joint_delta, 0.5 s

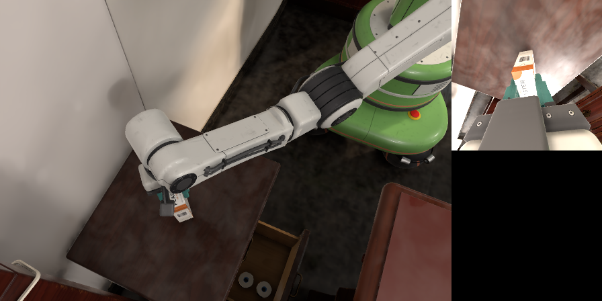R joints 41 54 -8 52 12 -105 103, 826 -434 522, 7 6 -100, -69 72 0, 36. Torso joints 212. Camera 1012 -235 1251, -40 -17 -90, -41 91 1

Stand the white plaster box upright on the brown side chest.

R498456497559475529501494
